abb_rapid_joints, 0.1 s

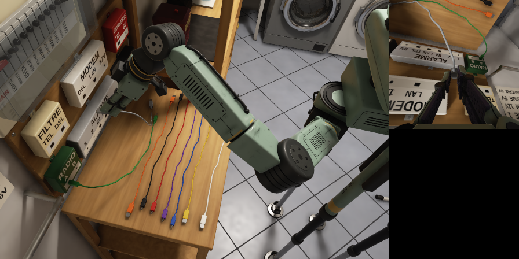R joints -65 110 65 86 -87 -88 -39, 828 193 313, 55 13 -82, -24 97 -1, 14. Torso joints 598. Base. Camera 540 638 873, 9 -60 -79, -97 -22 6
MoveAbsJ [-65.1,110.1,65.4,85.6,-87.3,-87.9,-38.9], vmax, fine, tool0;
g_MoveTo 13.8;
Set_torso [598.2];
Set_base [0.0,0.0,0.0];

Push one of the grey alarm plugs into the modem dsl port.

MoveAbsJ [-63.1,108.4,63.1,82.3,-89.8,-86.9,-26.7], vmax, fine, tool0;
g_MoveTo 0.0;
Set_base [0.2,0.1,0.0];
